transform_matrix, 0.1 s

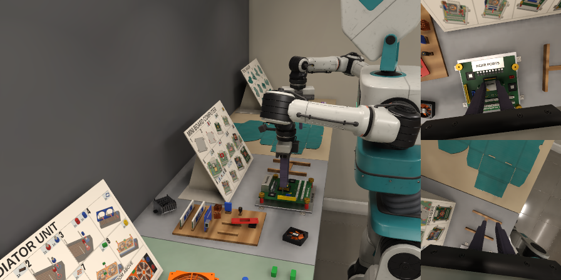R 370 -310 168, 0 0 -100, -97 -23 0, 26. L 370 -1 58, 0 0 -100, 1 -100 0, 29. Base. Camera 193 1304 722, 31 -88 -36, -95 -32 -3
right matrix: 0.228 -0.974 -0.001 0.370 -0.974 -0.228 0.001 -0.310 -0.001 0.001 -1.000 0.168; gripper: 0.026
left matrix: 1.000 0.006 0.001 0.370 0.006 -1.000 0.002 -0.001 0.001 -0.002 -1.000 0.058; gripper: 0.029
base: 0.000 0.000 0.000

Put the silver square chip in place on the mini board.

right matrix: 0.229 -0.974 -0.001 0.370 -0.974 -0.229 0.001 -0.310 -0.001 0.001 -1.000 0.168
left matrix: 1.000 -0.002 -0.007 0.370 -0.002 -1.000 0.005 -0.001 -0.007 -0.005 -1.000 0.053; gripper: 0.000
